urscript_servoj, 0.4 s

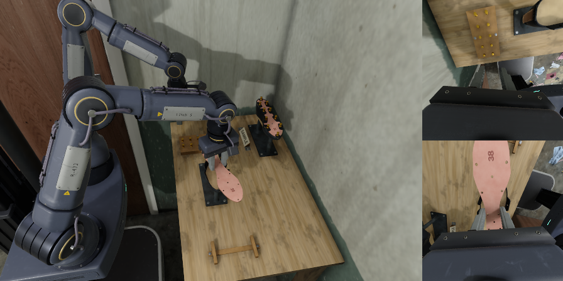R joints -54 49 -45 77 14 72 85, 498 -11 204, 0 -1 -100, -95 -32 0, 33. L joints -1 13 -1 109 -23 60 -2, 401 257 179, 0 0 -100, -24 -97 0, 35. Torso joints 496. Base. Camera 379 -559 869, 12 70 -71, 99 -16 1
servoj([-0.9489, 0.8583, -0.7823, 1.3419, 0.2383, 1.2510, 1.4891]) # right
rq_move(179) # right
servoj([-0.0164, 0.2191, -0.0154, 1.9065, -0.3980, 1.0494, -0.0324]) # left
rq_move(173) # left
set_torso([0.496])
set_base([0.000, 0.000, 0.0000])

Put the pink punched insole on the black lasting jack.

servoj([-1.0101, 0.9976, -0.7911, 1.1911, 0.3338, 1.3165, 1.8413]) # right
rq_move(187) # right
servoj([0.0320, 0.1666, -0.0814, 1.9543, -0.3953, 1.0165, 0.0911]) # left
set_base([0.000, 0.000, -0.0002])
